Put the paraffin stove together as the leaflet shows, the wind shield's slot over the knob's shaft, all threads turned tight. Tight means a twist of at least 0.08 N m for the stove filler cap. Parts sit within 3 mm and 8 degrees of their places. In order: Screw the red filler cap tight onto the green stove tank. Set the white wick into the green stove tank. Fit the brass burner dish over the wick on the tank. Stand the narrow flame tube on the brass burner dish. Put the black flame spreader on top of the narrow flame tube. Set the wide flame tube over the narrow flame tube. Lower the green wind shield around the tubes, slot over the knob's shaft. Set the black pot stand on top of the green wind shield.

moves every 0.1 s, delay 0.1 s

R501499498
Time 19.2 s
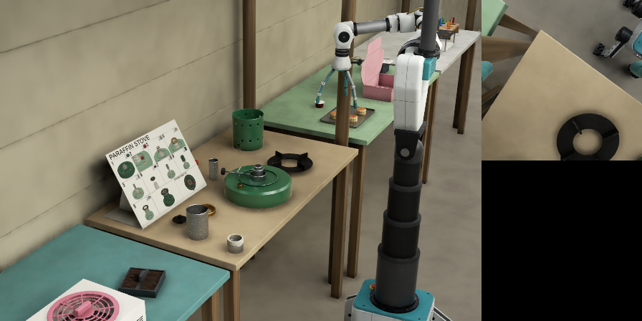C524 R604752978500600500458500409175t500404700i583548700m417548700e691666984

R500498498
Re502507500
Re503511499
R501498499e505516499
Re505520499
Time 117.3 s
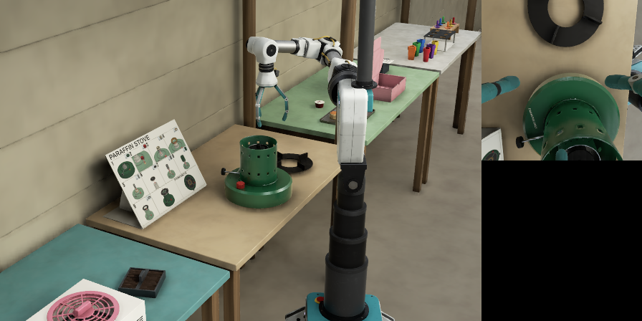C524 R524750921504600498552497414114t500438699i555532699m445532699e590695975

R517526555499475499500i497498500m504498500
R516535550499475499500t500510500i487492500m513492500
R514542544499475498500t500501500i499500500m501500500
R512550537499476498500t500498500
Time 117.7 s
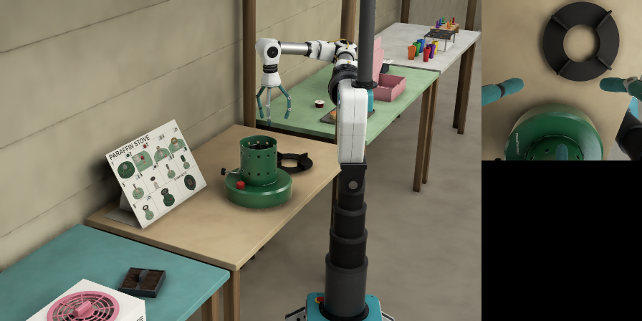C524 R529758940505600498574494433097t500444699i547527700m453527700e607698974

R510555530499476499500i507504500m493504500
R508559522499476499500
R506560516499476500500
R504556509499478499500
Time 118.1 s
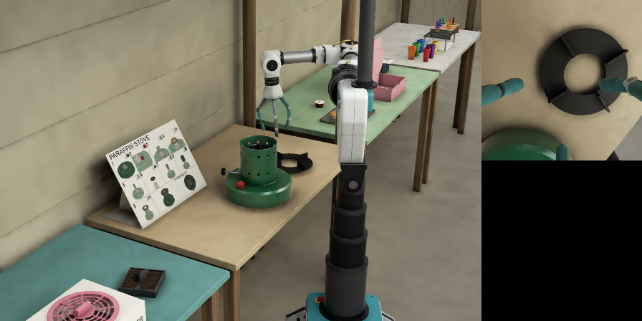C524 R533776952508600498590491456102t500443699i549529700m451529700e613698973

R502549505499481500500
R502538502499485500500
R501529500499490500500
R501518499
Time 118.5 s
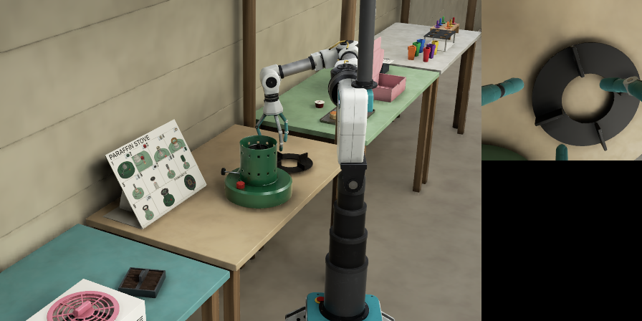C524 R534794955510599498597490479102t500443699i550529700m450529700e611698973

R501509499500498500500
R501502499500499501500
R501499498
hold
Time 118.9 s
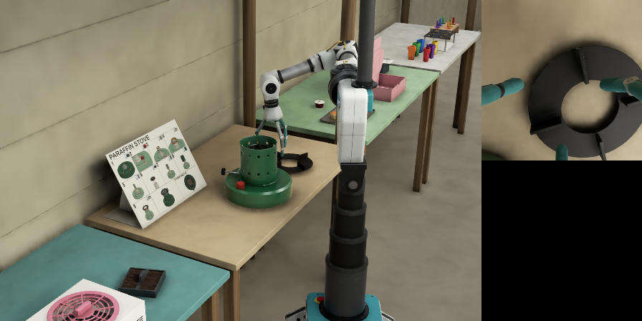C524 R534799955510599498598489483102t500443699i550529700m450529700e609698973

hold
R500507499
R500515499
R500524499
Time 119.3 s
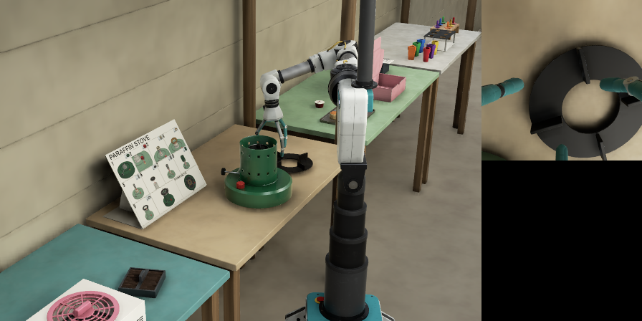C524 R534800955510600498598490484102t500443699i550529700m450529700e609698973

R500527498t500503500i498499500m502499500
R501524498t500505500i496498500m504498500
R501518499t500505500
R501510499t500505500i496497500m504497500
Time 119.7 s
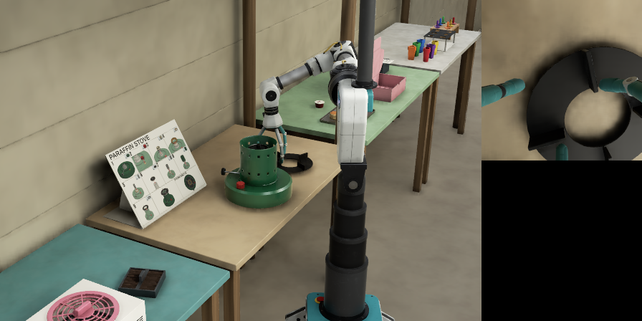C524 R534808955510599498598490484098t500445699i548528700m452528700e605699974

Rt500505500i500499500m504497500
Rt500505500m504497500
Rt500505500m499500500
Rt500505500m499500500
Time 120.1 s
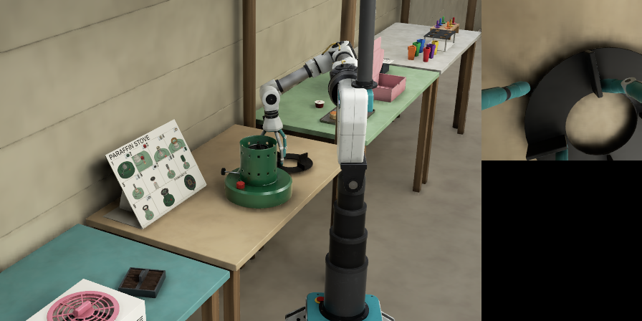C524 R534811955510599498598490484091t500452699i547527700m455526700e604699974

Rt500505500
Rt500505500
Rt500502500i496498500m504498500
Rt500508499i487493499m513493499
Rt500515497i479488497m521488497
Rt500517497i477486497m523487497
Rm522487497
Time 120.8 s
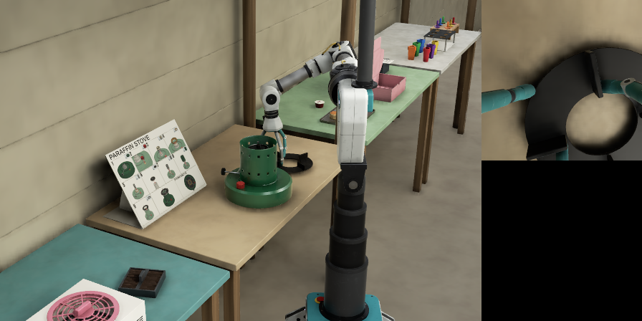C524 R534811955510600498598490484085t500458699i546527699m456526699e604699974

R501493499
R501482499
R500466498i480488497
R499448495500501499500
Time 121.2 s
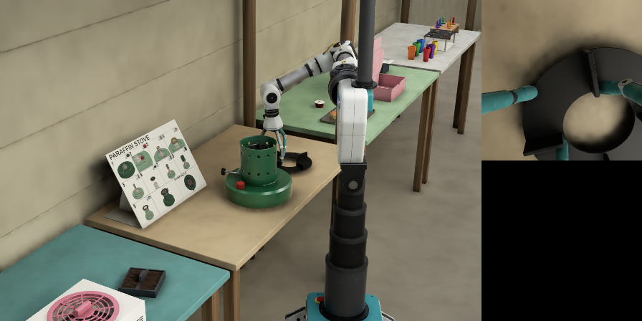C524 R534809955509600498598491484080t500460699i543525700m458525700e605699974

R497434492500502499500i483489497m517488497
R496428489500502499500e510499499
R493427486500502499500e504501499
R491429481500502499500
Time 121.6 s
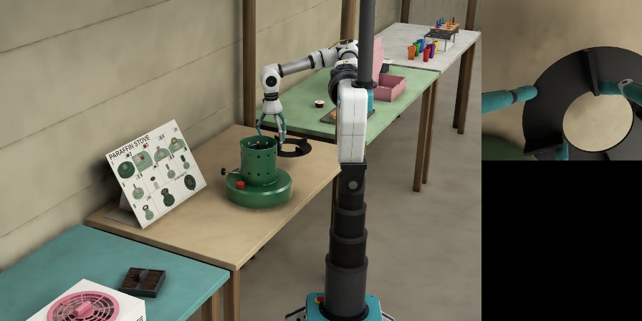C524 R532788953509600498598491482080t500460699i543525699m458525700e611697973

R488432475i484488497m517488497
R485435469500502499500
R482439463
R479444458500502499500
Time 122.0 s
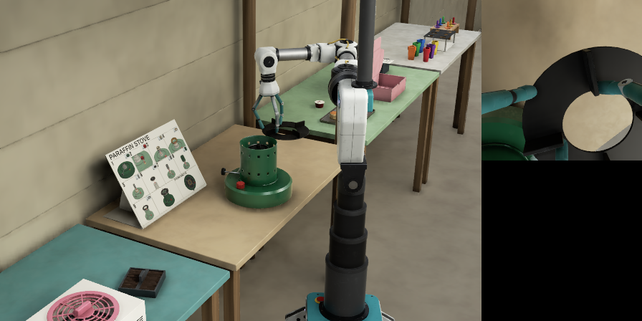C524 R528766945508600498598491480080t500460699i543525699m458524700e607697974

R476451452500502498500i484487497m516487497
R473458448
R471465444499502499500
R470471441499502499500t500515497i485487498
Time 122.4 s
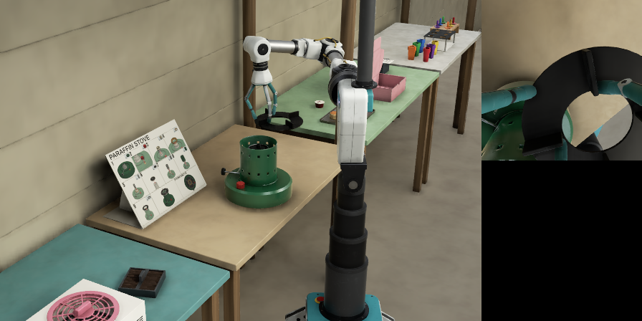C524 R519750929509600498597491478080t500459699i543524699m457523700e590696975

R469478438499502499500
R468485437500502499500
R468492437500502500500
R469499439499502500500i485487498m515487498
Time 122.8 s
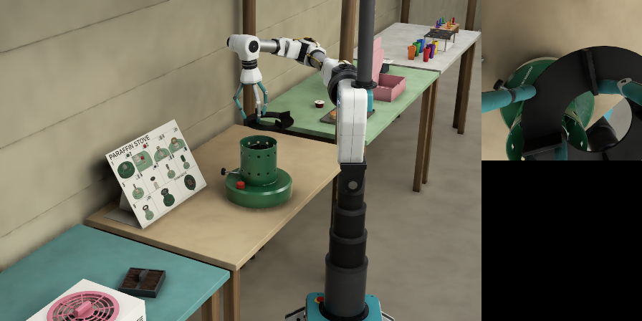C524 R508744909510600498596490475080t500458698i543524699m458523699e566694971

R473506445499502500500
R479512455
R486515468i487487498e478491488
R492516481
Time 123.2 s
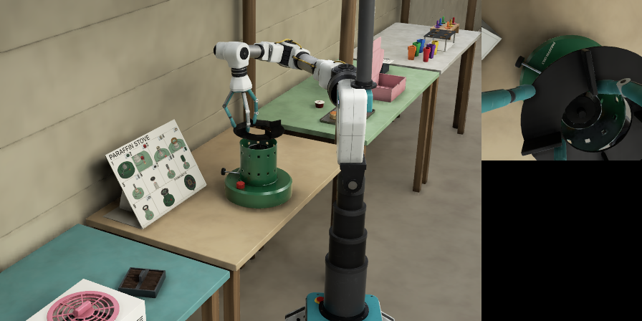C524 R499747892509600497596490473080t500458698i543523700m457522700e546694962

R497512491
hold
Ri487487498m514487497
hold
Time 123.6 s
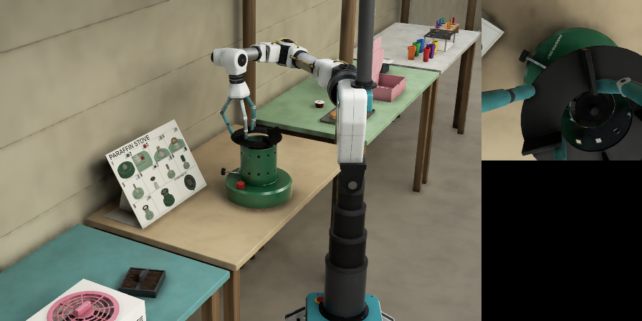C524 R497751888509600497596490473080t500458698i544523700m458522700e543692960

R501498499500501499500
hold
hold
R505501497500499499500
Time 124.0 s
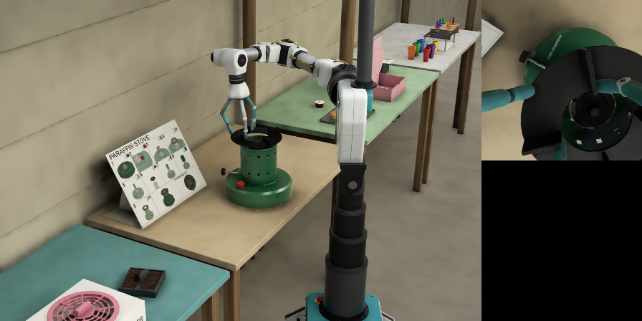C524 R497751889509600497596490473080t500457698i544523700m458522700e543692960

R508503496500498499500
R508505496i488486498m513487498
R505505497
R502505498
